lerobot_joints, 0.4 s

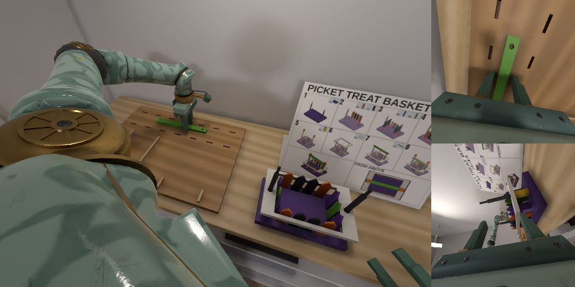R joints 19 40 -39 102 -57 40 -16, 447 -73 930, 32 95 0, -1 0 -100, 70. L joints 78 85 -97 79 -108 76 -82, 371 608 860, -1 0 -100, -81 -58 1, 38. Torso joints 334. Base. Head 54 47. Camera 115 65 1370, 40 55 -73, 81 -59 0
{"right_j1.pos": 19.5, "right_j2.pos": 39.8, "right_j3.pos": -38.7, "right_j4.pos": 101.8, "right_j5.pos": -56.5, "right_j6.pos": 39.8, "right_j7.pos": -16.3, "right_grip.pos": 64, "left_j1.pos": 77.9, "left_j2.pos": 84.9, "left_j3.pos": -96.8, "left_j4.pos": 79.2, "left_j5.pos": -108.3, "left_j6.pos": 76.4, "left_j7.pos": -81.9, "left_grip.pos": 35, "t1.pos": 334.2, "forward.pos": 0.0, "left.pos": 0.0, "turn_left.pos": 0.0, "pan.pos": 53.8, "tilt.pos": 46.7}

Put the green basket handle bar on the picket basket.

{"right_j1.pos": 19.5, "right_j2.pos": 39.8, "right_j3.pos": -38.8, "right_j4.pos": 101.8, "right_j5.pos": -56.5, "right_j6.pos": 39.8, "right_j7.pos": -16.3, "right_grip.pos": 64, "left_j1.pos": 76.8, "left_j2.pos": 84.3, "left_j3.pos": -97.1, "left_j4.pos": 78.8, "left_j5.pos": -107.8, "left_j6.pos": 74.3, "left_j7.pos": -80.9, "left_grip.pos": 35, "t1.pos": 334.3, "forward.pos": 0.0, "left.pos": 0.1, "turn_left.pos": 0.0, "pan.pos": 53.7, "tilt.pos": 46.7}
